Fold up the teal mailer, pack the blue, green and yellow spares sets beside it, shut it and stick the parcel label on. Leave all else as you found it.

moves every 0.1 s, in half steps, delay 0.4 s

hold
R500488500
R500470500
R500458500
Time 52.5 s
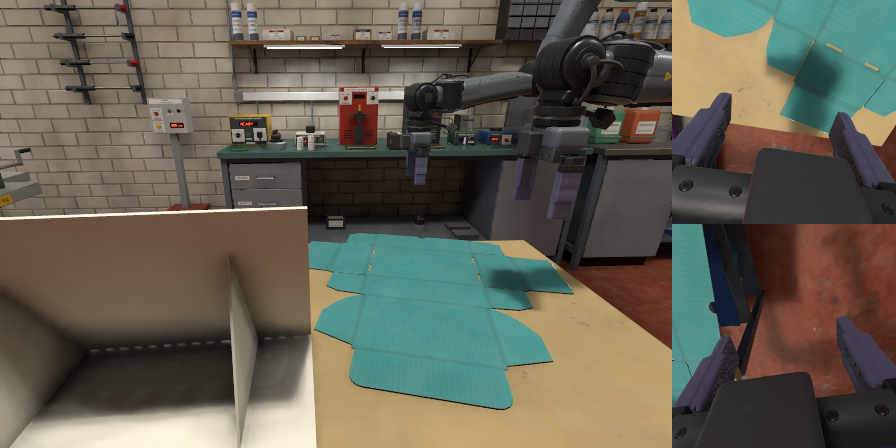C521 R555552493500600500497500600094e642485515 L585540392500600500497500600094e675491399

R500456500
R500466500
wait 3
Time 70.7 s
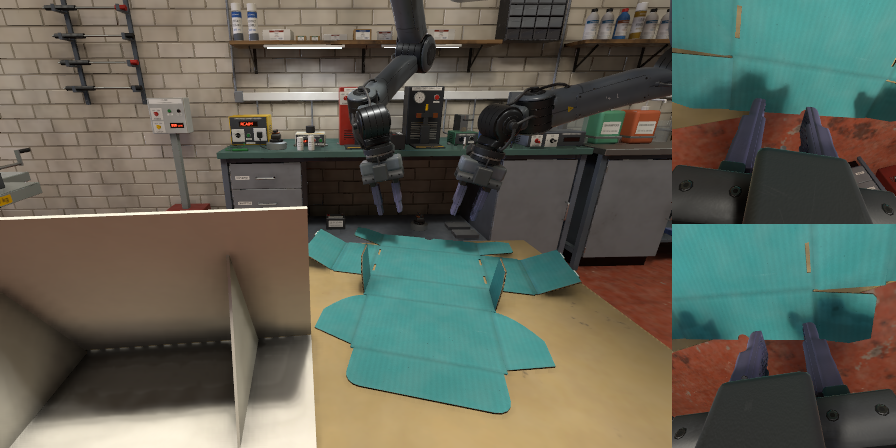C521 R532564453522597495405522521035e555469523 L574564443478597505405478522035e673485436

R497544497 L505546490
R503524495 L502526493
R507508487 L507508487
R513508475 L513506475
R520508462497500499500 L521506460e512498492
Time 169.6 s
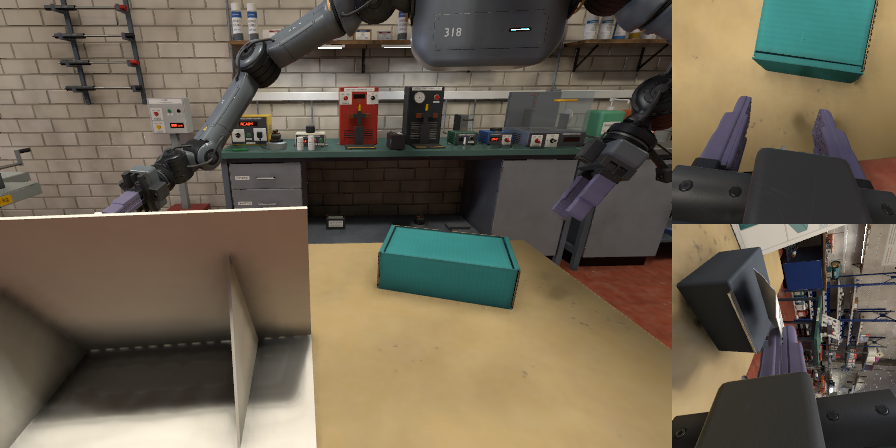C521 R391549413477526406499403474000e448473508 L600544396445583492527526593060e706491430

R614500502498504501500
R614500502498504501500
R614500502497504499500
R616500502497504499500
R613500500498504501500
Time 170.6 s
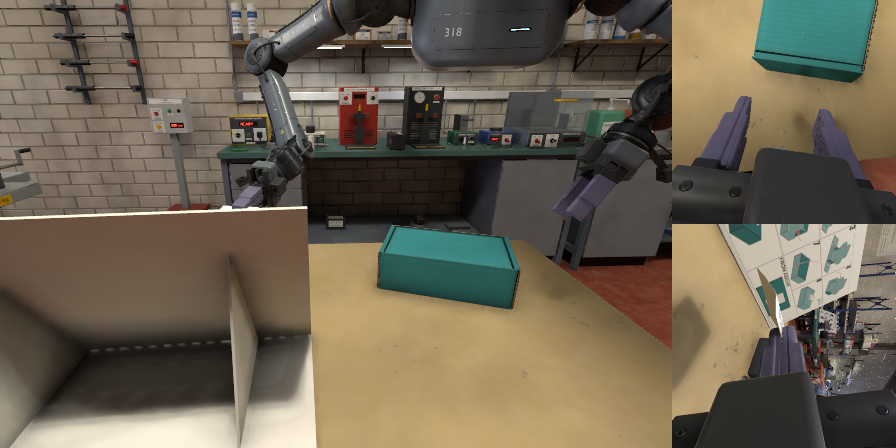C521 R454548415468524408497403476000e453474519 L600544396446584492527526593060e706491430

R616500502498504501500
R616500502498504501500
R614502502500506500500 L497500499502498499460
R614500502500506500500 L480502498505494496460
R615500500498504501500e614544509 L460504498510492493460
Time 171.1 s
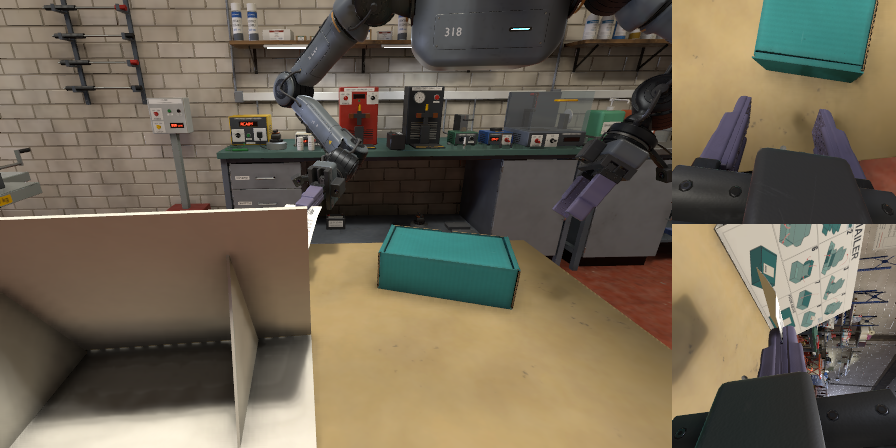C521 R486548416463523410496403477000e471494526 L600544396446584492527526593060e706490430

R611500501498504501500e621532511 L433504500515488489500e418530425
R612500503497504499500e616524504 L420506498521482485460e400510395
R614500502497504499500e623512506 L415506495522480483462e392490389
R611500501498504501500e622502502 L417506496520482483500e393478399
R591500503500504500500 L433506500517486486500e409472423
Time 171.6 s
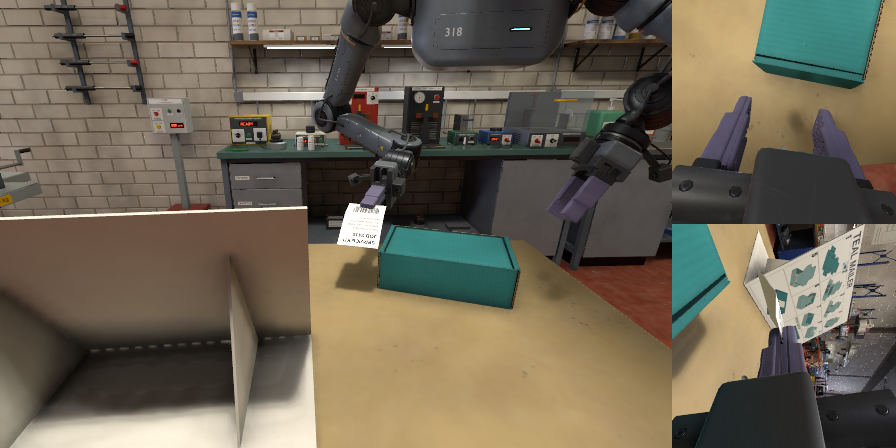C521 R518548417458522412495402478000e500510530 L596545395448585494524522595053e700495426

R565500501500504500500 L452504500514488490500e434476449
R536502501 L473502500e463486474
L492500500
hold
hold
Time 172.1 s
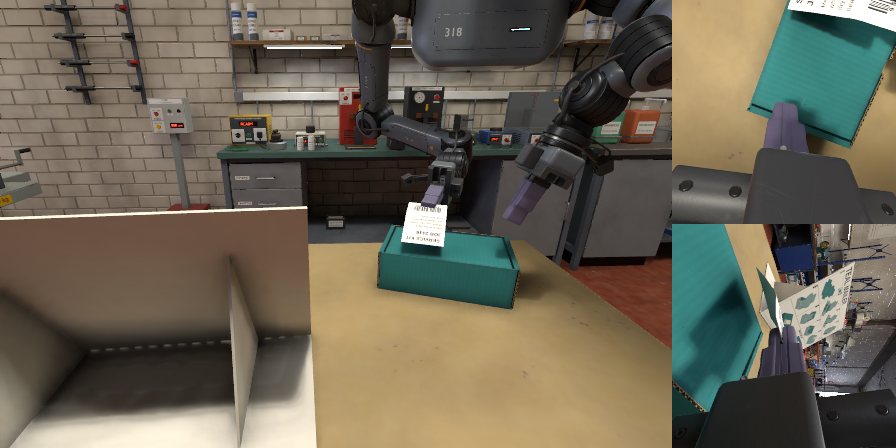C521 R548548418454521414494402480000e532513531 L575547395461592503510501599000e674492399

R501518502 L481508506499504498500e477494488
R502534506 L460516512498510494500e452484473
R501538510 L437522520496516493500e425472460
R502536512 L424526526493520492500e405460456
R504532511 L421528529493520490500e392456462
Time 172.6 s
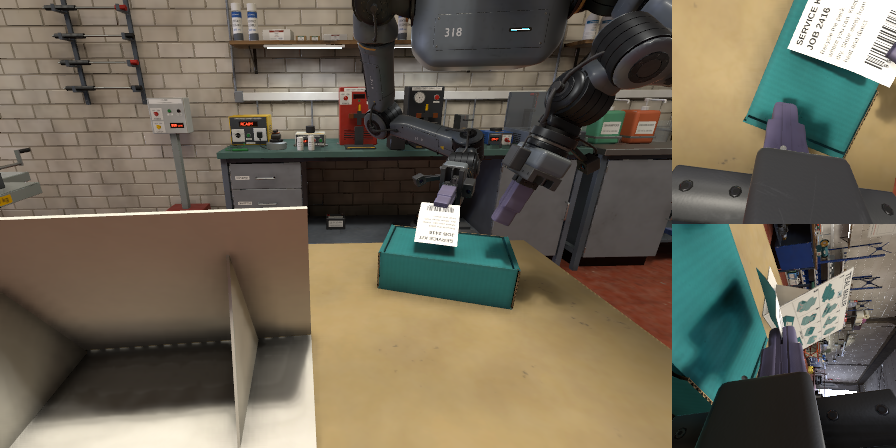C521 R552548418453520414494402480000e536513530 L571547395463593505507498600000e669491396

R503528510 L424530526493520492500e394472483
R502516506 L439534521494516494500
L459538517496510495500
L480540508497506497500
R500500500500500500516 L494538502
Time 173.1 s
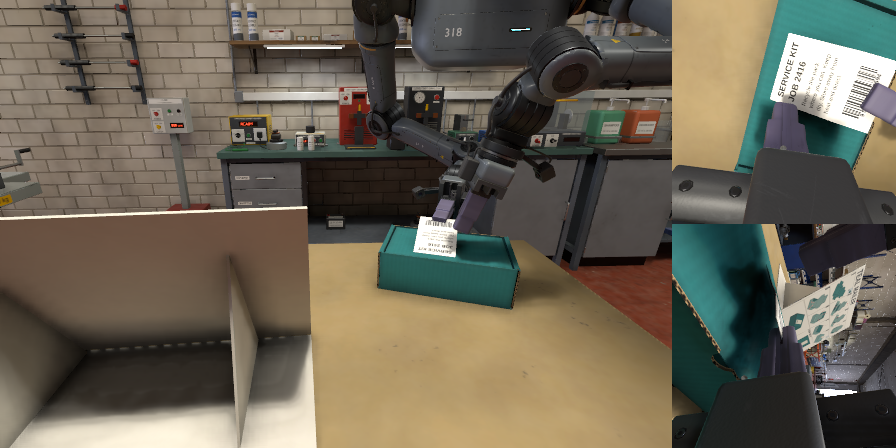C521 R553558421453520414494402480000e538513529 L554554400471595506522501598000e647482386

L502524499
hold
hold
hold
hold
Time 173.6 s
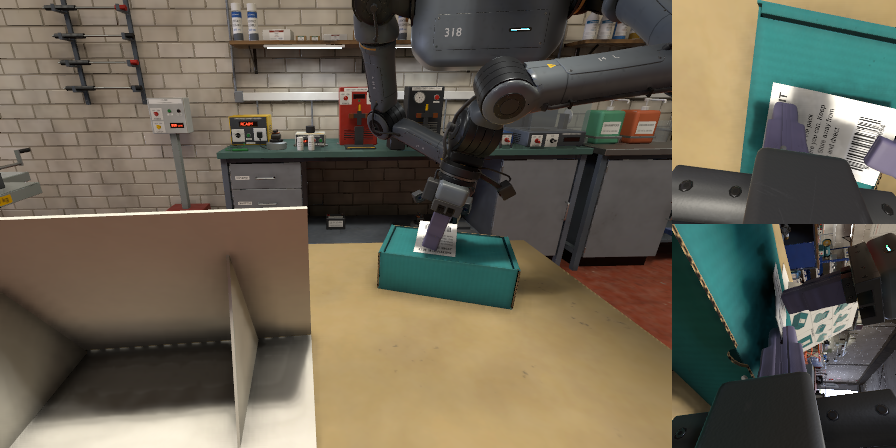C521 R553560422453520414494402480000e538513528 L544564404475597505531503595000e633484388

R501500502
R504498513
R509496529
R514494544502500499500e514472538
R513490555504500499529e513462548
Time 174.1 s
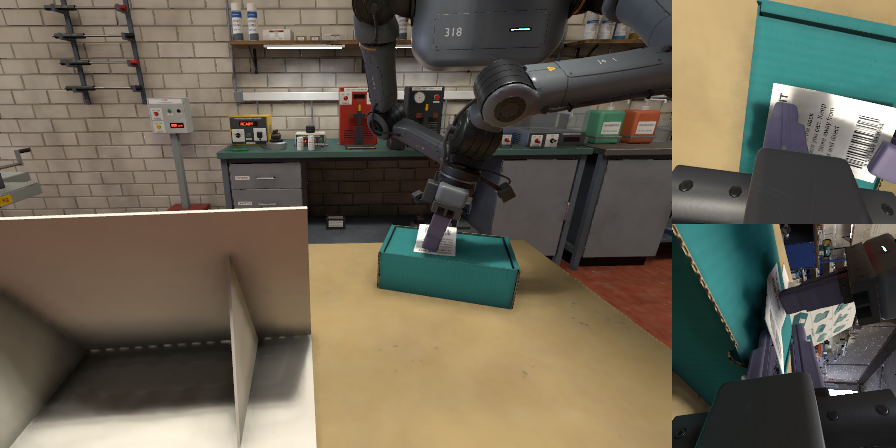C521 R553560422453520414494402480016e538513528 L544564404475597505531503595000e633484388

R499480570511500496500e485456561
R479468580519500494500 L502504499500500500540
R468460585525500492500 L503488501500500500540
R469460581526500490500 L506470506500500500540
R474466565520500492500 L529472525500498500540
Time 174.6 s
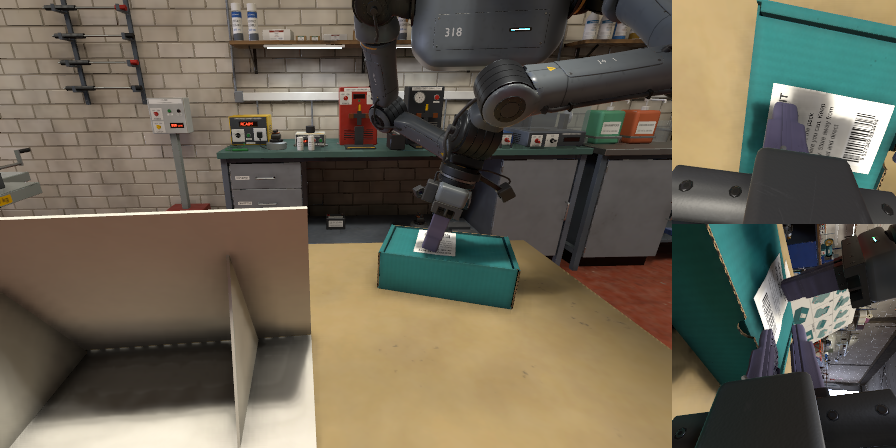C521 R556558431453522414493403479016e540508536 L544564404475597505531503595000e633484388

R479476548515500495500 L552488540500500500540
R491488526 L542510535500500500540
R498496507502502499500 L517524520500500500540
L502528506500500500528
L500524500
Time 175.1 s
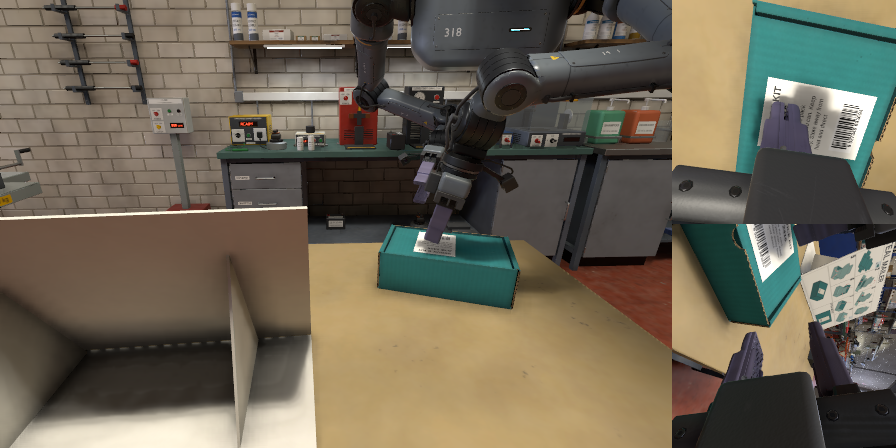C521 R548549452456543421486410459045e527493553 L547559406475597505531503595009e635483387

R500500500 L503516501
L501506502
L501488502
L495468504
L460470512
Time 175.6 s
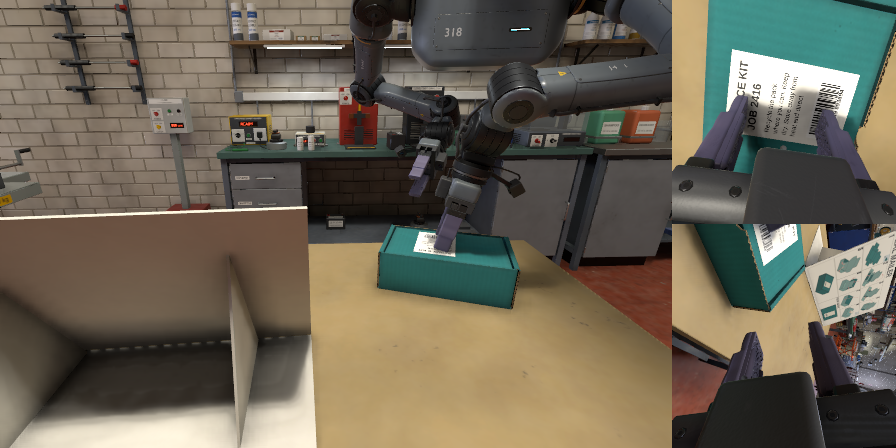C521 R547547455456546423485412455045e526490555 L552564411475597505531503595066e640487389

L431488521e428492505
L447508519
L483522505
L504528499
L502524499
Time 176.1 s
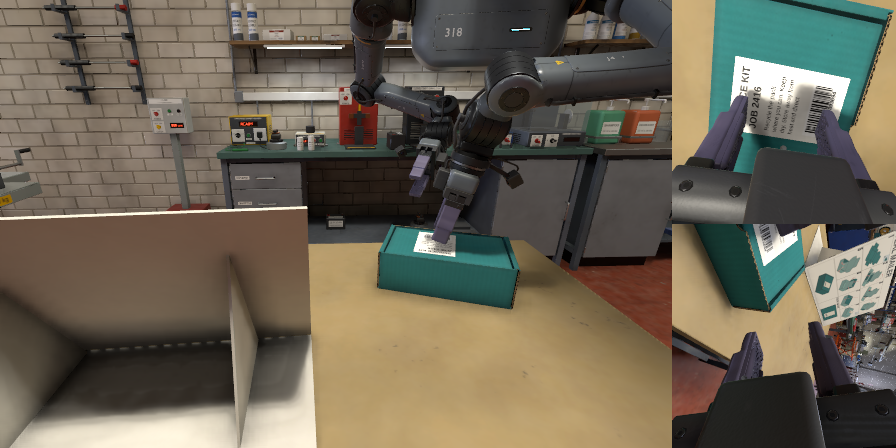C521 R547547455456546423485412455045e526490555 L549560412475597505531503595066e636486388

L500516500
hold
hold
L500488500
L504466499
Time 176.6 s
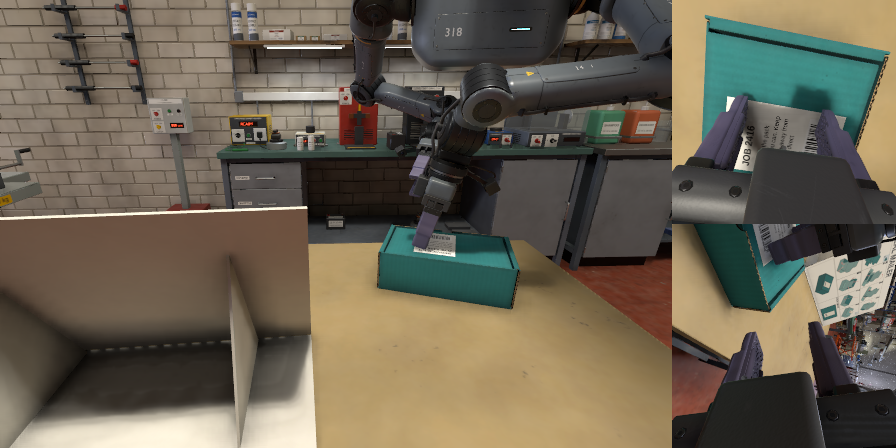C521 R547547455456546423485412455045e526490555 L542564414475597505531503595066e630487390

L530446495501496504500e530466474
L561440487504492505500e564452463
L589450483506488505500e598464472
L603462483506486506500e622478489
L610466483506486506500
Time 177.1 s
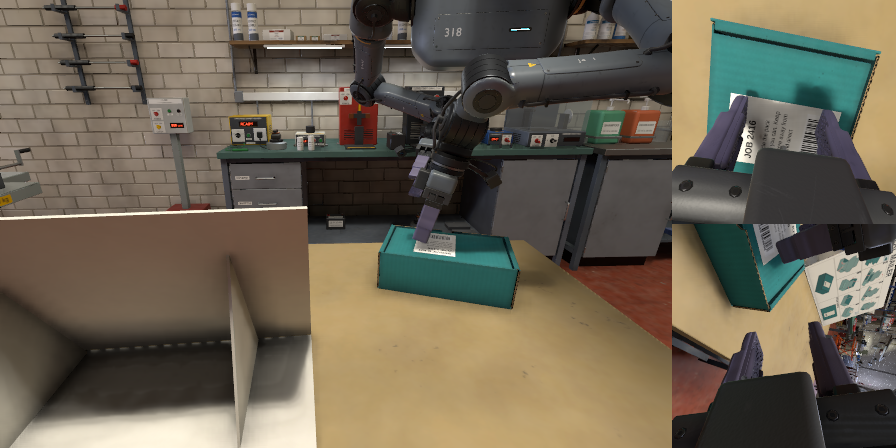C521 R547547455456546423485412455045e526490555 L543559415474597505530503595066e630486389

L611466480506486506500
L609468481506484506500
L603470483504486507500
L588476485504488505500
L564482491503492503500
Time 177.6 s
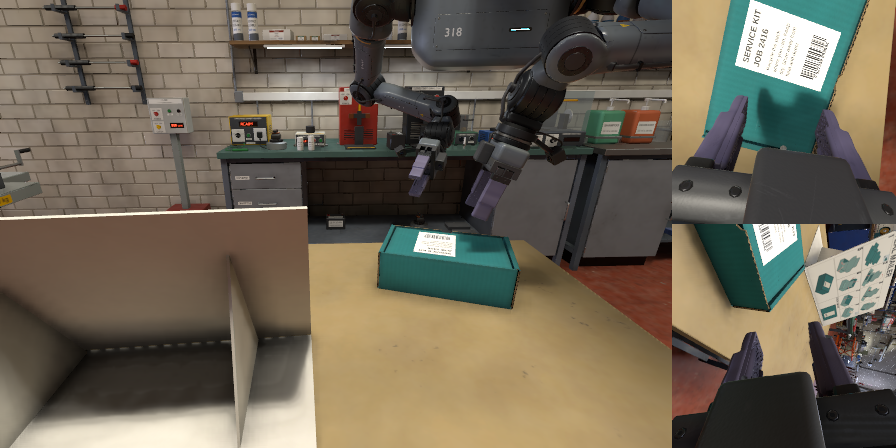C521 R547547455456546423485412455045e526490555 L570547410468595506519500598066e658477384

L532490494503496501500
L510496497
L499500498
hold
hold
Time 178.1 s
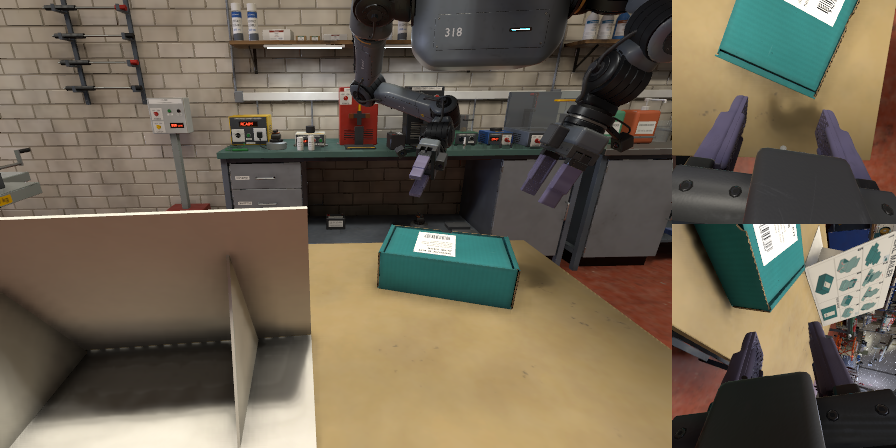C521 R547547455456546423485412455045e526490555 L593540406463593505508498600066e691469395

hold
hold
hold
hold
hold
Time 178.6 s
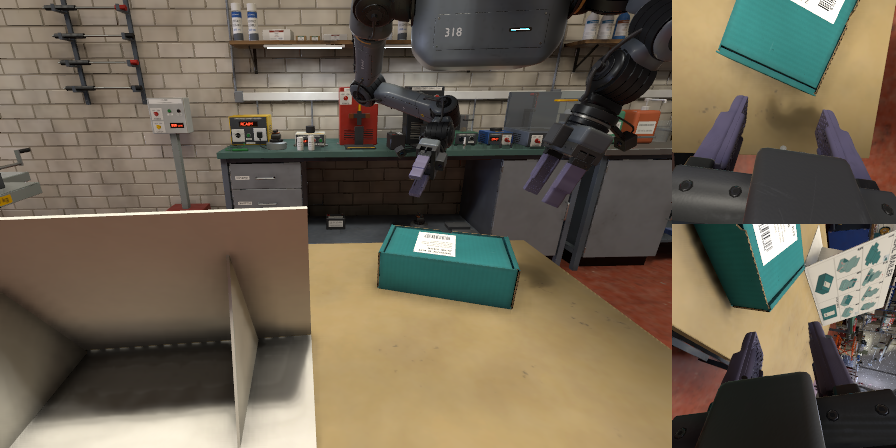C521 R547547455456546423485412455045e526490555 L593540406463593505507497600066e692469396

hold
hold
hold
hold
hold
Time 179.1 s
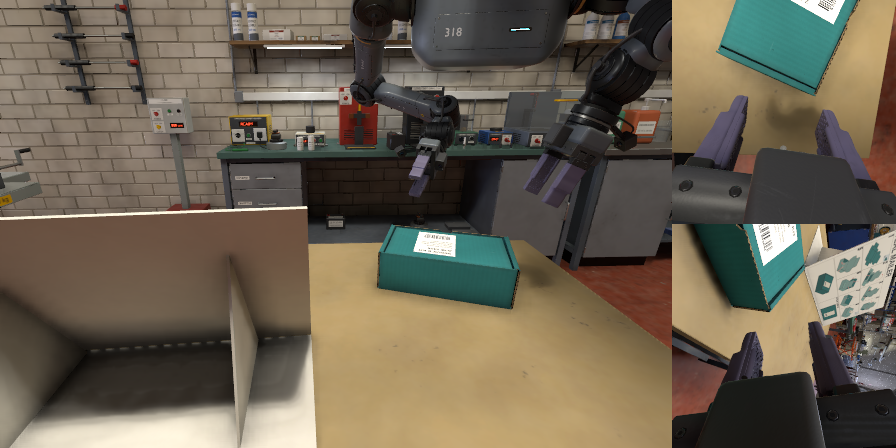C521 R547547455456546423485412455045e526490555 L593540406463593505507497600066e692469396

done
